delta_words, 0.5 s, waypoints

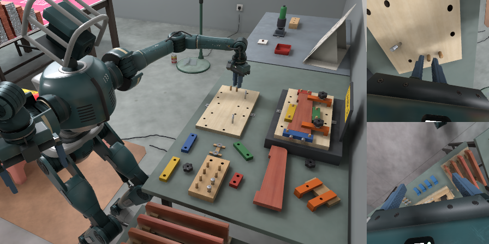R -361 518 497, 1 100 0, 75 -1 66, 110. L 247 763 1321, 0 100 1, -59 0 81, 20. Base. Camera 1605, -2 60 80, 100 3 0

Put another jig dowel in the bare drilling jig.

R right 0 L left 55 up 29 near 163 tipaway 0 B500500500
